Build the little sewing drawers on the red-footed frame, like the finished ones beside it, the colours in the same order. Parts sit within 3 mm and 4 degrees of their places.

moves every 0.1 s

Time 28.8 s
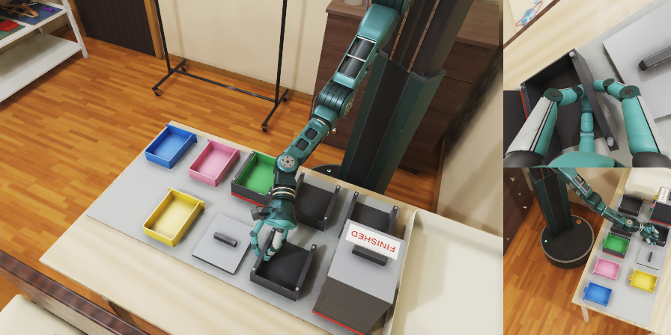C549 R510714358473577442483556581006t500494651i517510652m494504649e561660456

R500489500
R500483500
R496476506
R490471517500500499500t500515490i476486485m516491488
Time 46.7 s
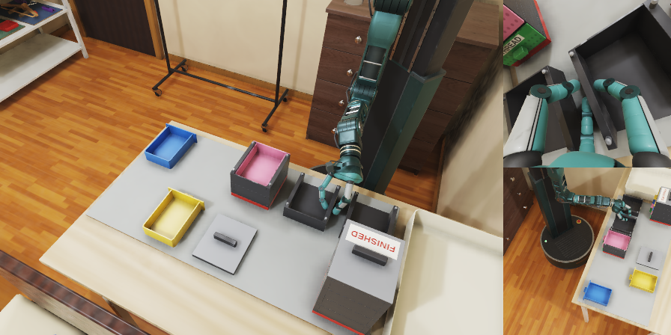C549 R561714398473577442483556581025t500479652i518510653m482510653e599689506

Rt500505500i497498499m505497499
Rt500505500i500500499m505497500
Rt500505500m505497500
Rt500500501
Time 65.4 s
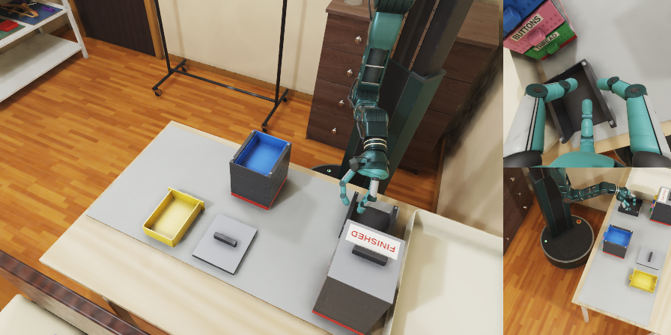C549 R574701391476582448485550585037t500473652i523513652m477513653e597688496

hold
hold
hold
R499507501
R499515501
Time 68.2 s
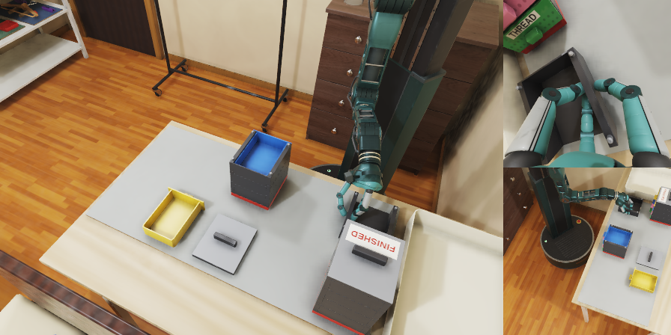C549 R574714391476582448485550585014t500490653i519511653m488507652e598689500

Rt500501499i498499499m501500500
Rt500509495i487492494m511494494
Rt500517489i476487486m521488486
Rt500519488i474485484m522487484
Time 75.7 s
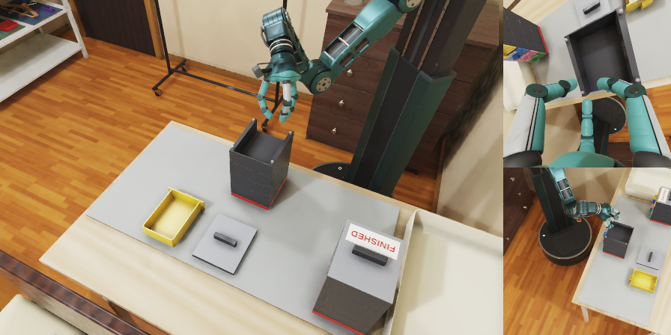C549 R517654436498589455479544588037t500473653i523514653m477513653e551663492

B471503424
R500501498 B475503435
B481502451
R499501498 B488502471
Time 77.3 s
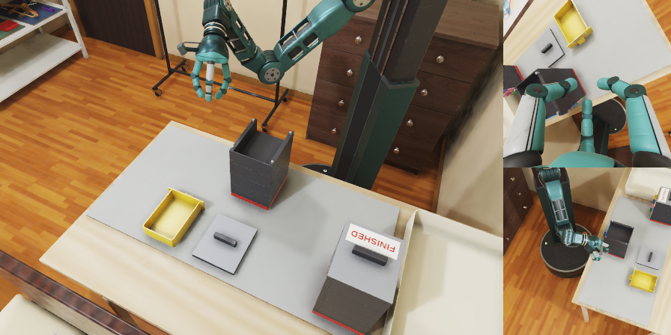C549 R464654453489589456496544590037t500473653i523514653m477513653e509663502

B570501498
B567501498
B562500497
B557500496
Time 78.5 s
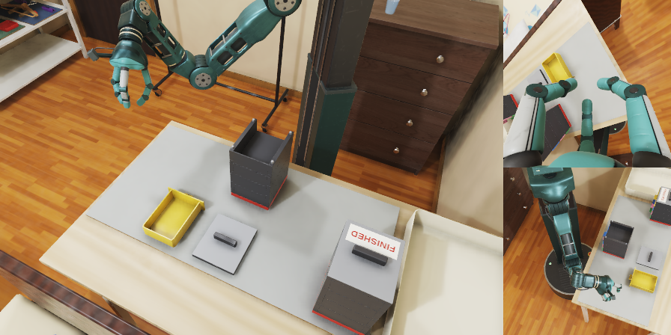C549 R412654445489589456497544590037t500473653i523514653m477513653e458663494

hold
hold
hold
R500500500
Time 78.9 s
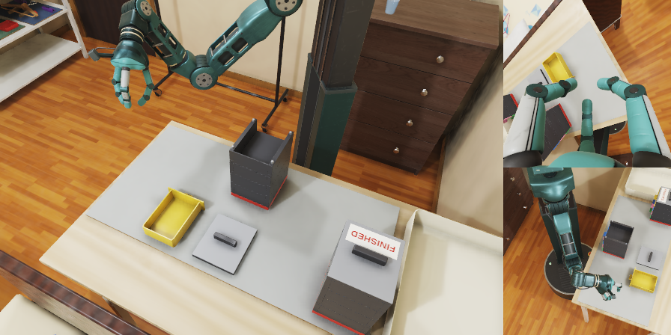C549 R413655444489589456497544590037t500473653i523514653m477513653e458663493

hold
hold
hold
R500501499
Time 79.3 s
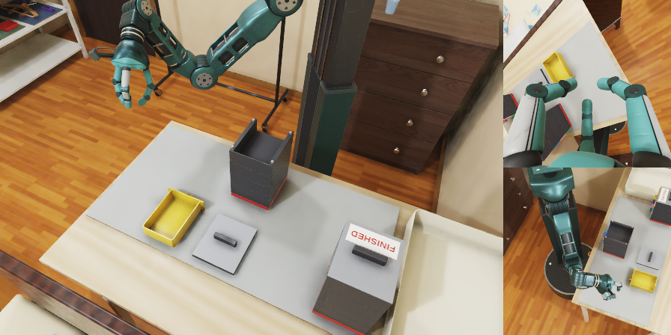C549 R413654444489589456496544590037t500473653i523514653m477513653e458663493

R503504496499497499500
R508510491497494497500
R515521482493490495500
R522531474489486494500
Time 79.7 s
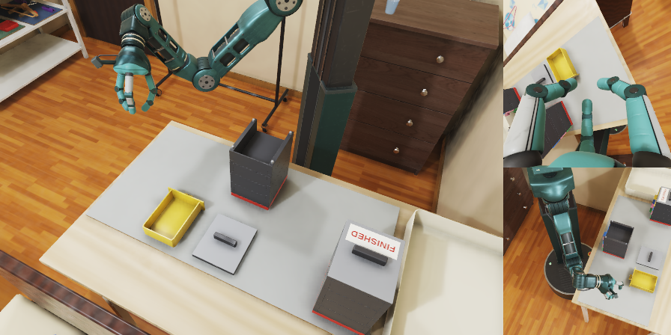C549 R417659440497587451491548587037t500473653i523514653m477513653e461666493

R527539468487481494500
R530543465489478493500
R531544462498478492500
R532543461509478491500
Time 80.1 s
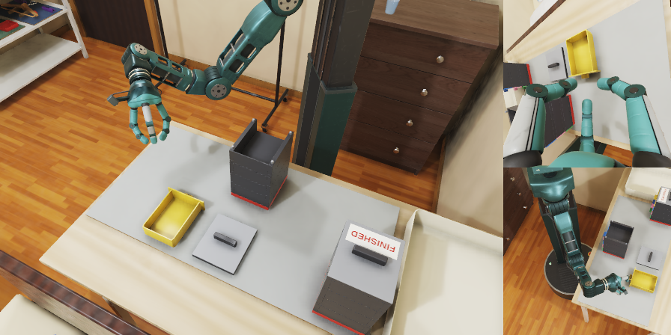C549 R430676426522580444473560575037t500473653i523514653m477513653e468671489

R533540459516479492500
R534538459518482493500
R533536462514487495500
R530533467509491497500
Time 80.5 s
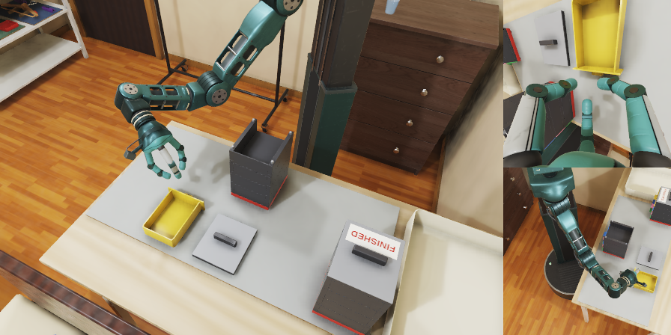C549 R445693409542586472458546578037t500473653i523514653m477513653e468665474

R521526477505495499500
R512518486502497500500
R505510494
R501505498500499500500
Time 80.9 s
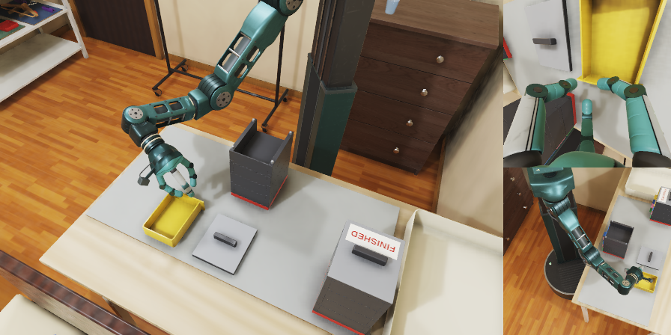C549 R452702403545587479453543577037t500473653i523514653m477513653e470664469

R500502500
hold
R500500500
R500500500
R500501500t500503500i497498500m503498500
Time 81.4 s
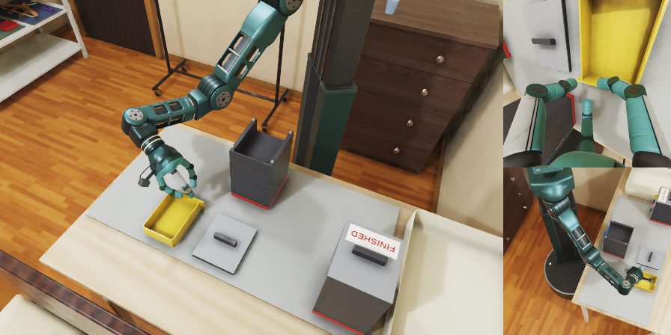C549 R452702402545587479453543577037t500473653i523514653m477513653e470664468

R501506500500501499500t500504499i494497498m505497498
R501513500t500511496i485491494m514492494
R501520501t500503499i496497498m504498498
R500523501t500498501i503502501m497502501
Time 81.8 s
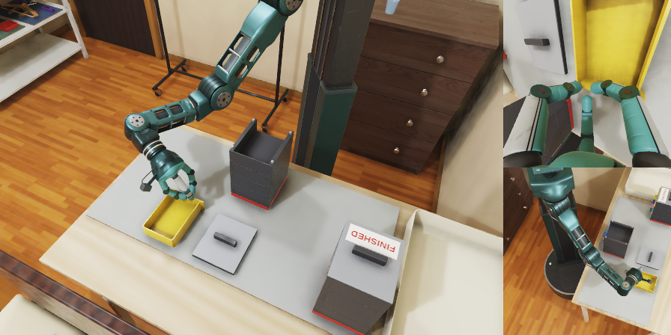C549 R452707402546586479454543577017t500481650i513508649m487508649e470664469

R500519500i507504503m493504503
R499511500
hold
R500501500
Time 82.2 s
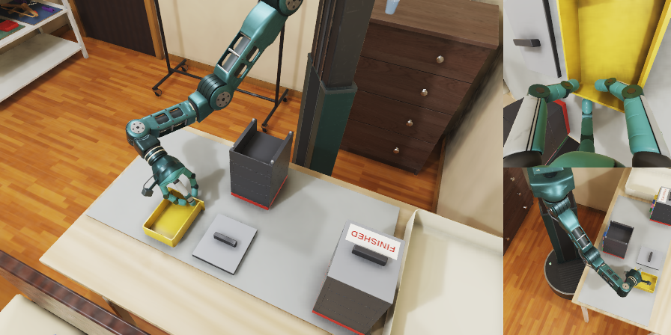C549 R452713402546586479454543577030t500476652i520511652m480512652e470664468

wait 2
Rt500505500i496498500m503498500
hold
Ri496498500m504498500
Rt500505500i496498500m504498500
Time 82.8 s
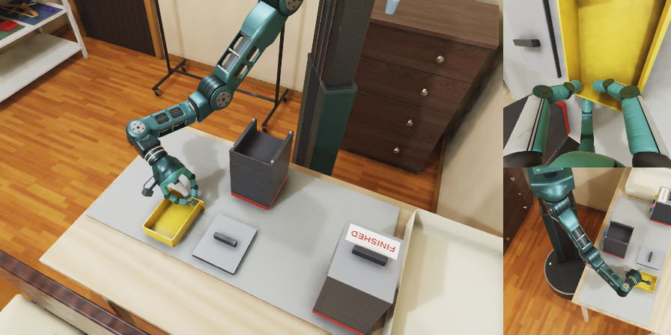C549 R452713402546586479454543578023t500481652i517510652m482510652e470664468

Ri496498500
Rt500504500i496498500m504498500
Rt500505500i496497500m504498500
Ri496497500m504498500
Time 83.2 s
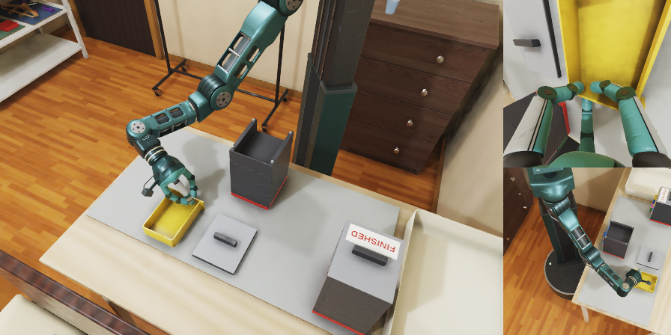C549 R452713402546586479454543578013t500486652i512507653m487508652e470664468

Rt500505500i495497500m504498500
Rt500505500i495497500m504498500
Rt500503500i495497500m499500500
Rt500501499m502499499
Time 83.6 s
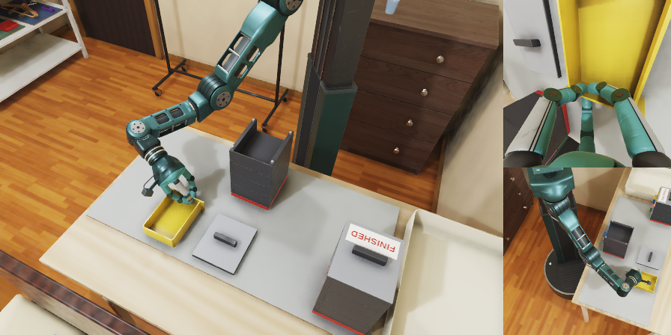C549 R452713402546586479454543577005t500491653i508505653m488507653e470664468

Rt500508495i489494492m513492492
Rt500517490i479488484m523487485
Rt500522486i473484476m529483477
Rm528484478
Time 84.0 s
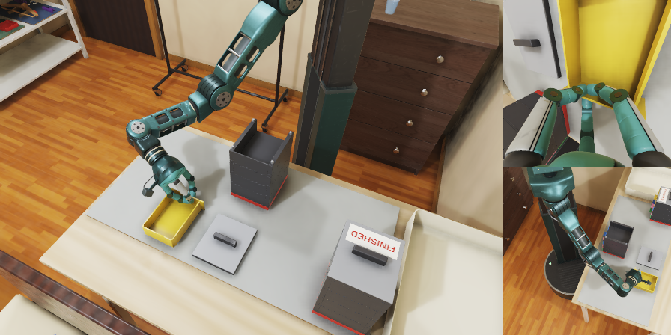C549 R452713402546586479454543578000t500494651i505503652m490506652e470664468

R500497500m528484478
R500493500i474485478
R500490500
R500489500
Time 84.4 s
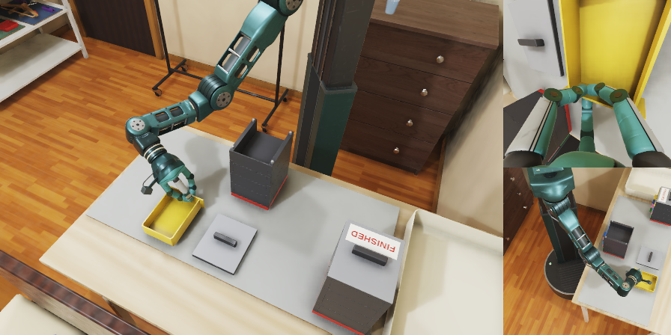C549 R452710402546586479454543578000t500494651i505503651m490506652e470664469

R500490500
R500493500
R500496500499500500500
hold
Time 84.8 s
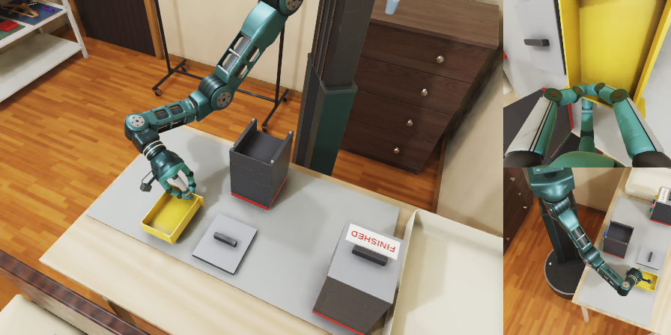C549 R452708402546586478454544577000t500494651i505503651m490506652e470664469

hold
hold
R500498500
R500493500e500493500
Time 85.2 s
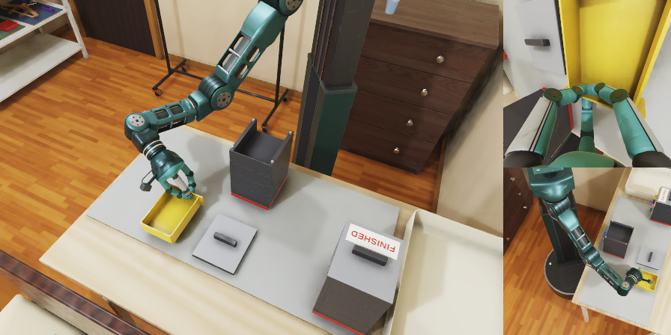C549 R452707402546586478454544577000t500494651i505503651m490506652e470664469

R500486500e500485500
R500480500e500479500
R500475501e500478500
R500472501e500478500
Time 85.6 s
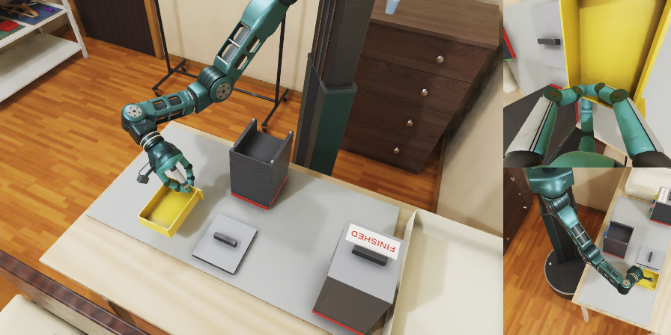C549 R452698402546586478454544577000t500494651i505503651m490506652e470657469

R500474500e500478500
R500477500e500478500
R500479500e500478500
R500478500e500478500
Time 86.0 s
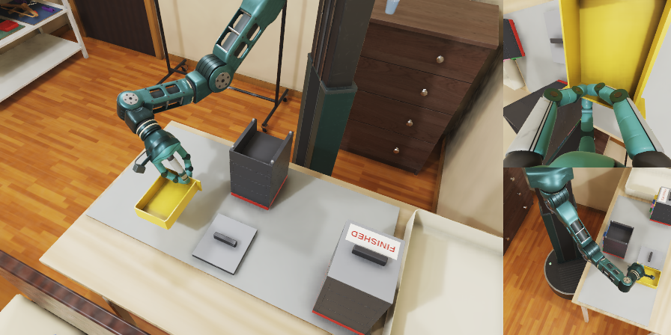C549 R452688402546586478454544577000t500494651i505503651m490506652e470647469

R500477500e500478500
R500477500e500478500
R500479500e500478500
R500479500e500478500
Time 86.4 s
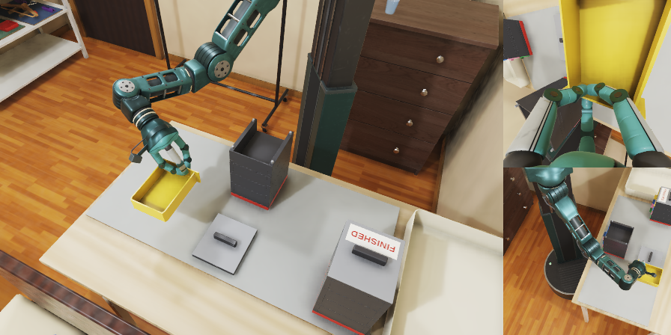C549 R452678402546586478454544577000t500494651i505503651m490506652e470638469

R500480500e500478500
R500484500e500478500
R500492500e500486500
hold
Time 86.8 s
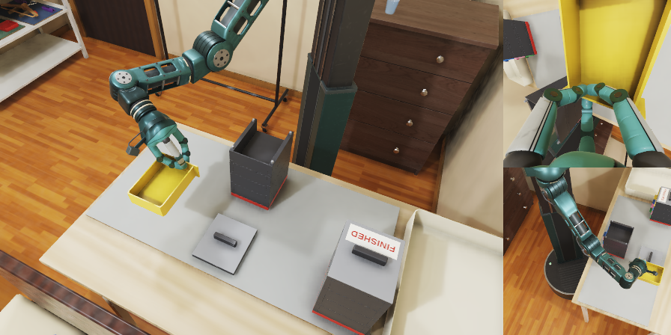C549 R452673402546586478454544577000t500494651i505503651m490506652e470629469

hold
hold
hold
R502494501
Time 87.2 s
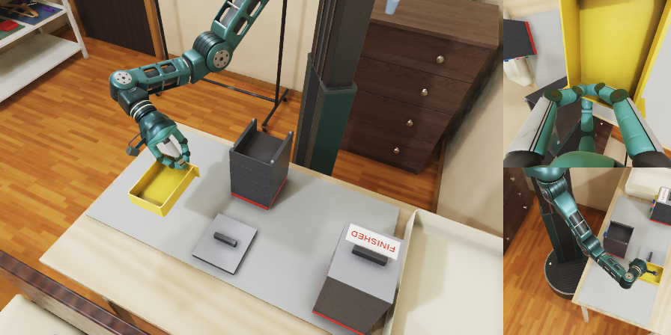C549 R452673402546586478454544577000t500494651i505503651m490506652e470630469

R504487501
R510480502
R518476503
R527474505
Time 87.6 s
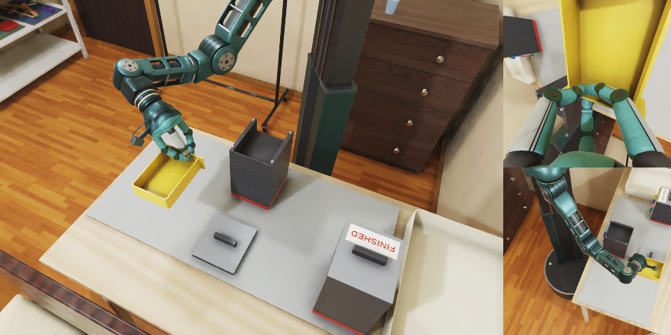C549 R456666403545586478454544577000t500494651i505503651m490506652e473633470

R534473507
R539476510500501500500
R543480514
R546485518500501501500
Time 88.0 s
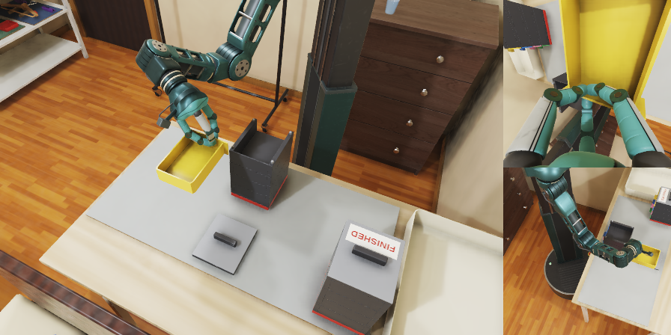C549 R475655409544587477455543578000t500494651i505503651m490506652e484641474

R548489522
R551493528499501500500
R552495532498500498500
R552495536497500496500
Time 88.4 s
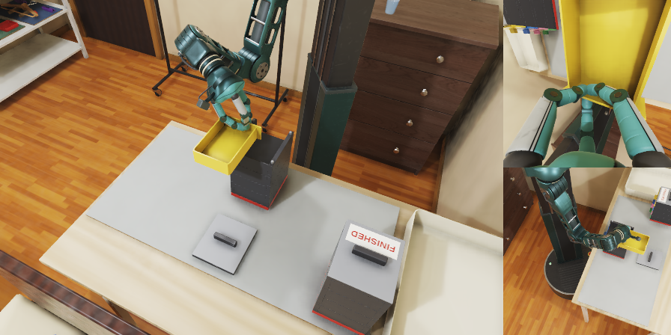C549 R496652421544586475456545578000t500494651i505503651m490506652e498649485

R550494538496499494500
R546495537497499494500
R539497533497499495500
R528500524498499496500
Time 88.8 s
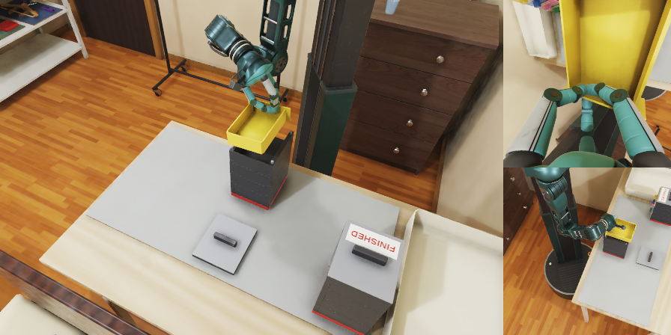C549 R515651436551581472459552575000t500494651i505503651m490506652e513654500

R517503516
R508504507500499499500
R503504502500499499500
R501503500
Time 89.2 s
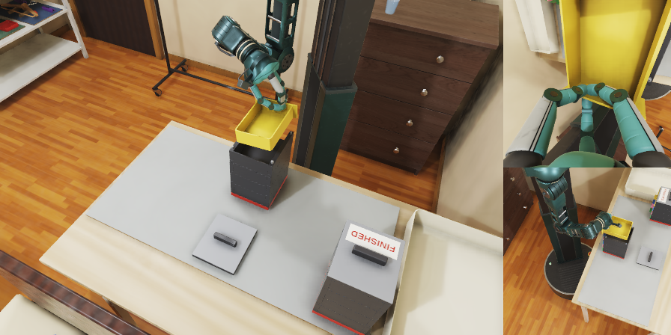C549 R518652439552580472459553575000t500494651i505503651m490506652e519654506

hold
hold
hold
R499508499499500500500
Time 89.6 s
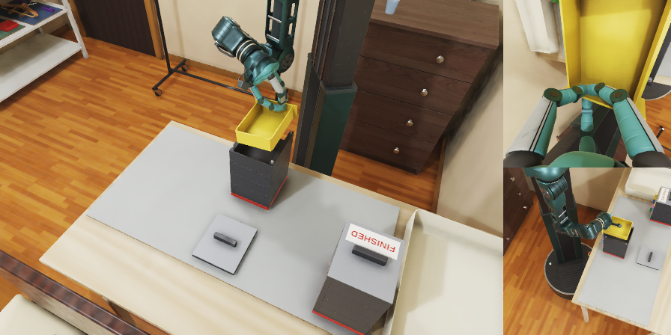C549 R518653439552580472459553574000t500494651i505503651m490506652e519654506

R499515498498500499500
R500515499
R500511500
R500508500
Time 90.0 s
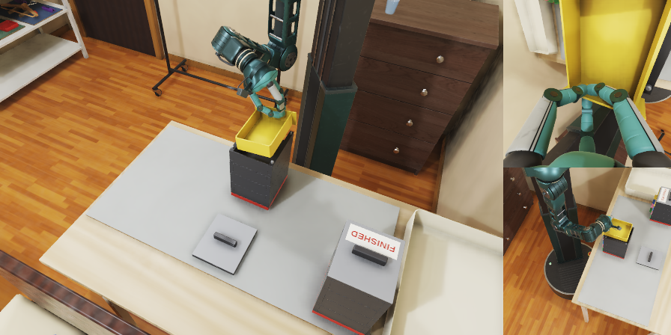C549 R518658439553579471460554574000t500494651i505503651m490506652e522654508

R500507500
R498505501
R497504502
R498504501500500502500
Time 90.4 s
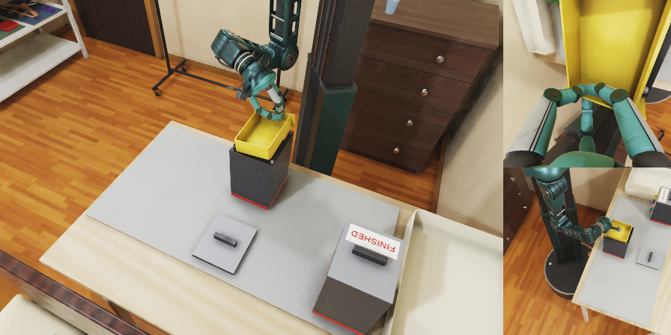C549 R517661439553579471459554574000t500494651i505503651m490506652e522654509

R500504500502500504500
R502505499503500505500
R502507499503500506500
R503509499503500507500
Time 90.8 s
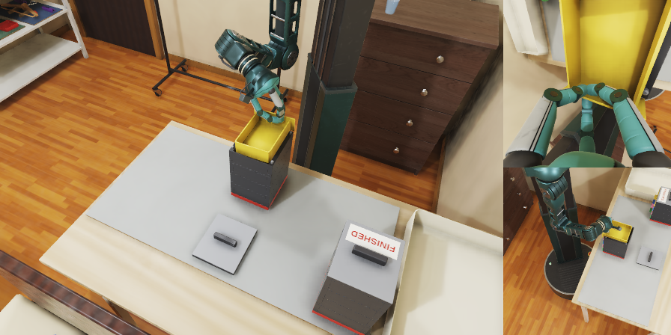C549 R518663439548584474456549575000t500494651i505503651m490506652e523654510

R503511498503500506500
R502513499
R501515500
R500513499
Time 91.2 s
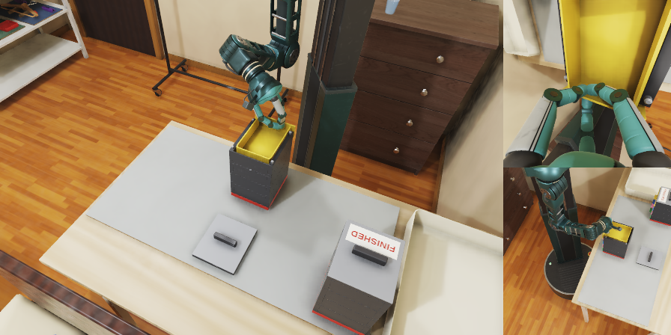C549 R519670439543587476454544577000t500494651i505503651m490506652e524654512

R499511498
R498507496
R497503496
R497500496
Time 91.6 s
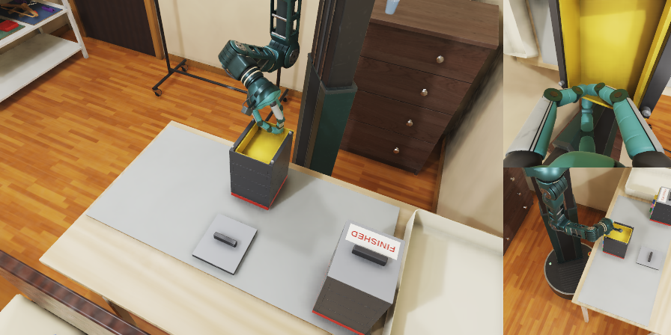C549 R518672437543587476454544577000t500494651i505503651m490506652e524654512

R498500497
R499500498
hold
hold
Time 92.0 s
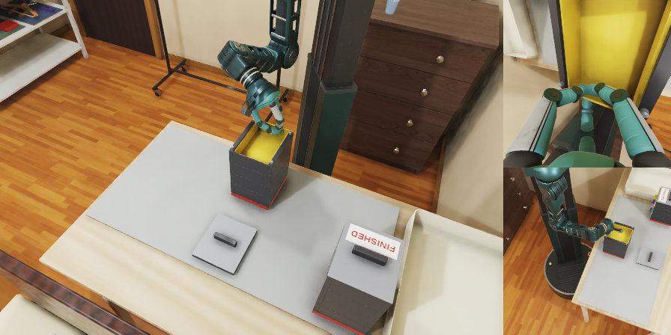C549 R517672437543587476454544577000t500494651i505503651m490506652e523654511

R500501499t500516489i478487481m525486481
Rt500502496i493496492m511494492
Rt500486501i511506500m494504499
Rt500481502i517510502m488507501
Rt500482503i518511503m486508502
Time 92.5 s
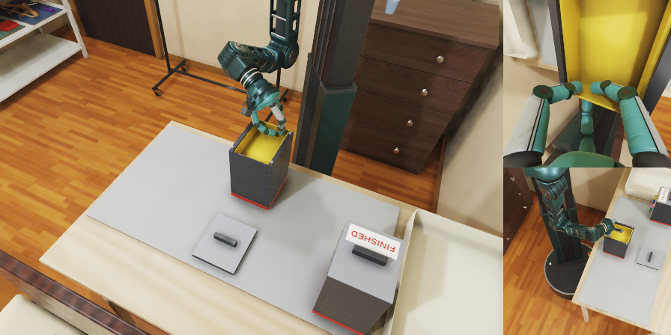C549 R517672436543587476454545577023t500479652i516509652m483510652e523654511

R500499500i512507502m490506502
R500493501t500497500i504502500m496502500
R500486501
R498477501500501500500m501499500
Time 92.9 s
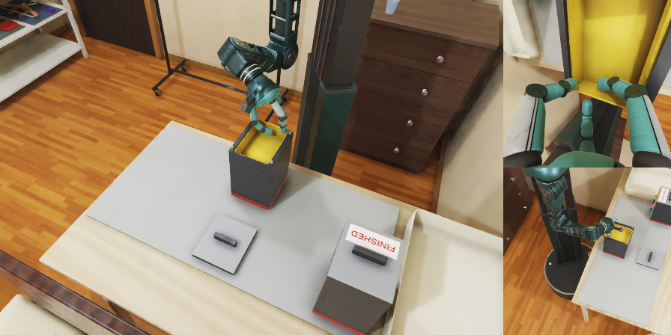C549 R517668437543587476454545577037t500473652i523513652m477514652e523654511

R494471501
R481475503501502501500
R467483505502504501500
R452492508502506500500
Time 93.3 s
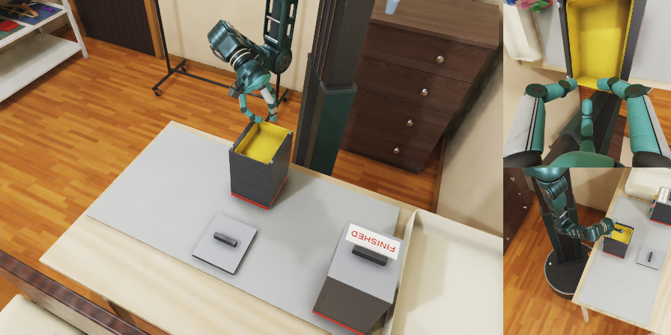C549 R507659438541588475457543579037t500473652i523513652m477513653e517654504

R442500510502507500500
R438507511502509501500
R438512510503511501500
R439517508503514500500
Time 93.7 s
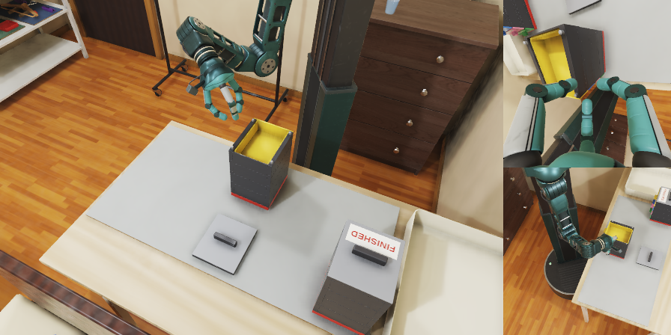C549 R481662442537588472469541586037t500473652i523513652m477513653e506653499

R440520507504515499500
R440523507505516499500
R441525506507516501500
R442527505511515504500
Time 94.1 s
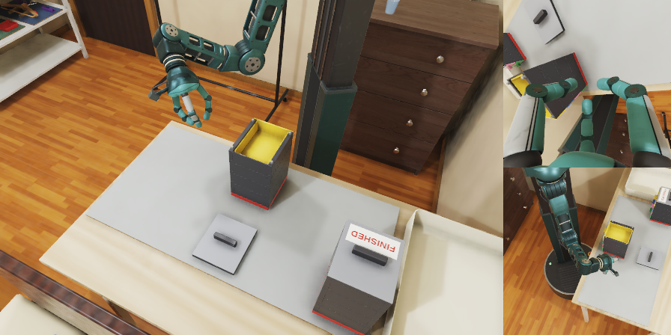C549 R456672444532590471490533594037t500473652i523513652m477513653e495651497

R443528503514514508500
R443528502517513512500
R443528502519511514500
R443527501521510516500
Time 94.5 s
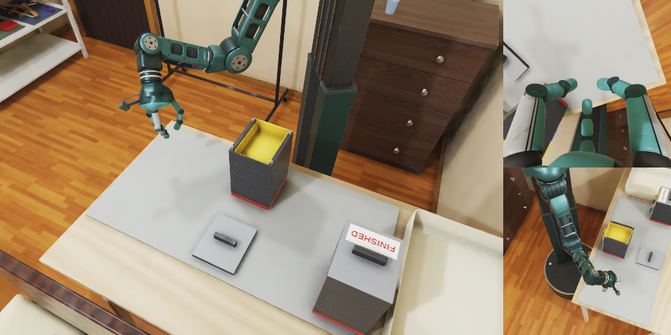C549 R431684446514599491504509600037t500473652i523513652m477513653e484646493

R444527500521508516500
R447527500519506515500
R451525501516505513500
R460522500512504510500
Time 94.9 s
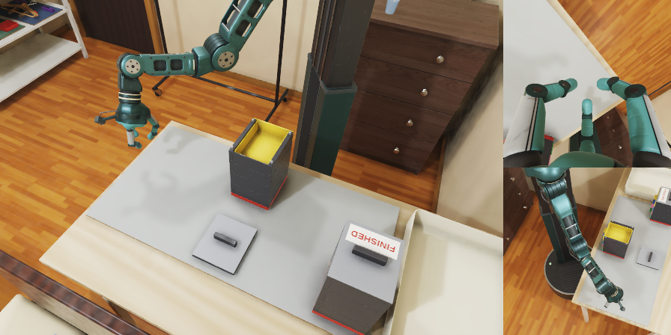C549 R408694447496599516514485598036t500473652i523513652m477513653e474639485

R469519500509502507500
R481515500506501504500
R490511499504500503500
R496507499502500502500
